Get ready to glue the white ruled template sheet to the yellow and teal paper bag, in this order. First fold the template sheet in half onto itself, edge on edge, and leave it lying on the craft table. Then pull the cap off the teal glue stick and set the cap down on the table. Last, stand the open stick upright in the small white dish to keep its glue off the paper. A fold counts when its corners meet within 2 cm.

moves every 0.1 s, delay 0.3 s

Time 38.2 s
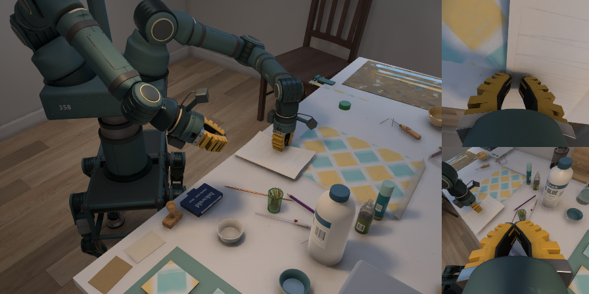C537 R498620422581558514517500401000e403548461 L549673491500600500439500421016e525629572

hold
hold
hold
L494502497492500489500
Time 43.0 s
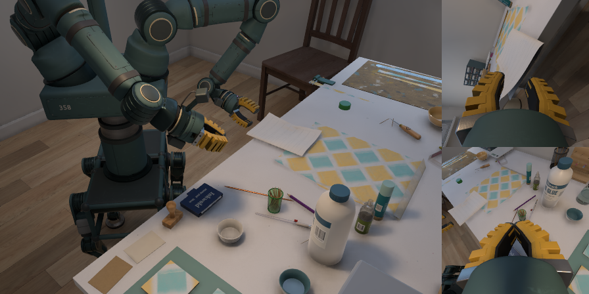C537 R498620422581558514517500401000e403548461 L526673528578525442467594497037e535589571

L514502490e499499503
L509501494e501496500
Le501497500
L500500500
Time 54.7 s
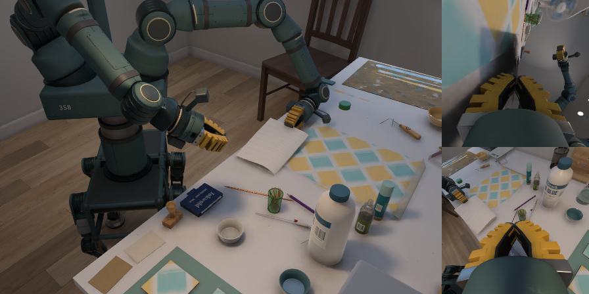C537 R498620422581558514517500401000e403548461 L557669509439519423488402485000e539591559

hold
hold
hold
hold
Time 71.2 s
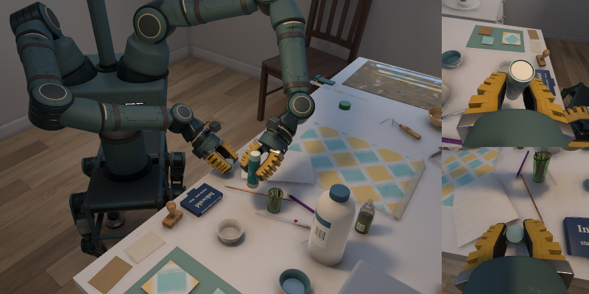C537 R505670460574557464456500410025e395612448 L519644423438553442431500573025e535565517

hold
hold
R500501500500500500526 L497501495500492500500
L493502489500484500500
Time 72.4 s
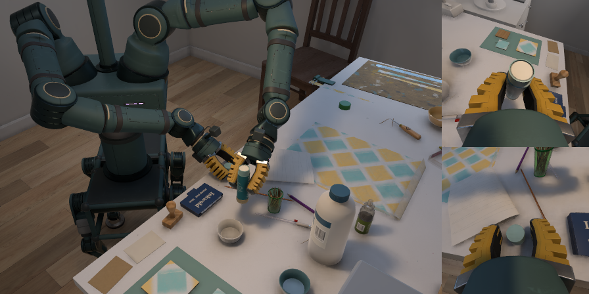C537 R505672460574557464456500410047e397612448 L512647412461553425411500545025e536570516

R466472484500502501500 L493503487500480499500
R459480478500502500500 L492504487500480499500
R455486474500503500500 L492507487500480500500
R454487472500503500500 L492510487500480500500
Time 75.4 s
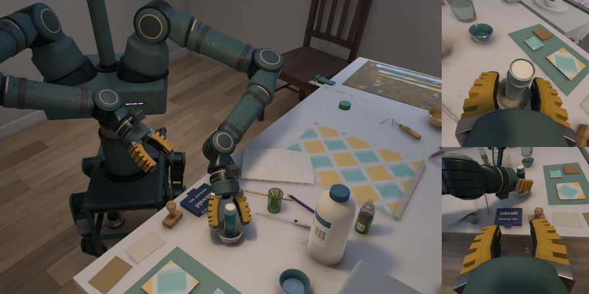C537 R459645437571557458449500414047e349586439 L504665400513553416401500484051e534619515

L497475519
L497466518
L498459516
L497455515
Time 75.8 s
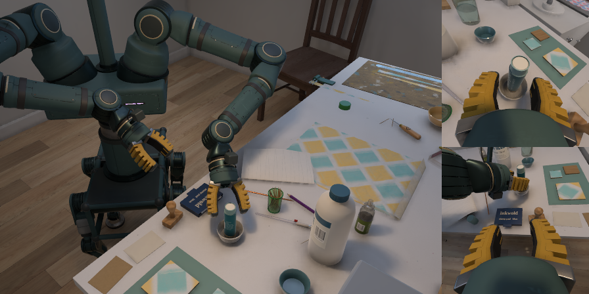C537 R459645437571557458449500414047e349586439 L504660407513553416401500484051e536615520

L498466511
L499483505
hold
hold
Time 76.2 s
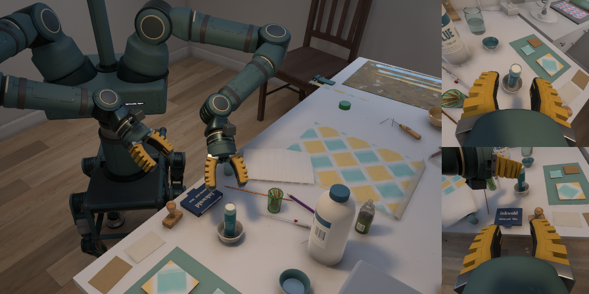C537 R459645437571557458449500414047e349586439 L502643414513553416401500484051e540602525

hold
hold
hold
hold
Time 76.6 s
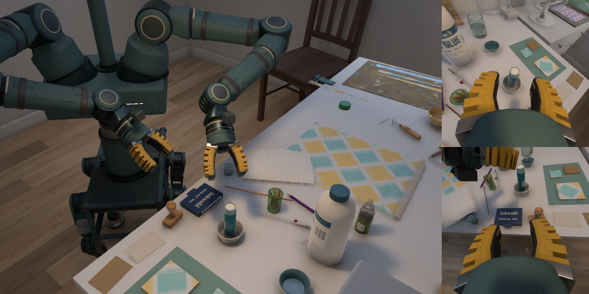C537 R459645437571557458449500414047e349586439 L502639415513553416401500484051e540598526

hold
hold
hold
hold
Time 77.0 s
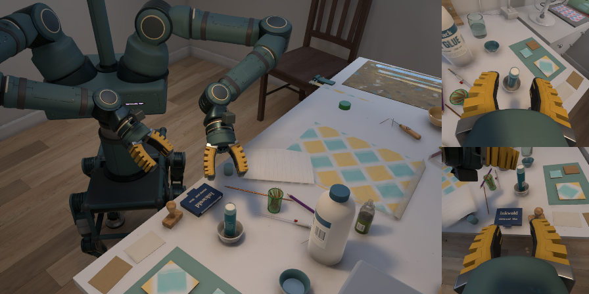C537 R459645437571557458449500414047e349586439 L502639415513553416401500484051e540598526

hold
hold
hold
hold
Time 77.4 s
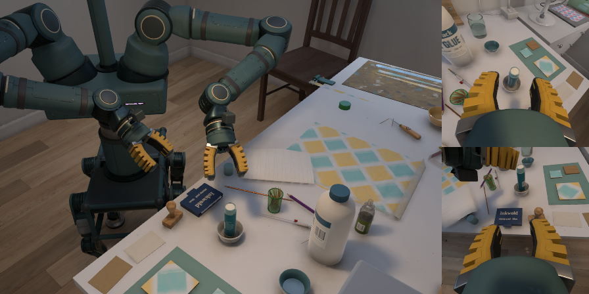C537 R459645437571557458449500414047e349586439 L502639415513553416401500484051e540598526

done
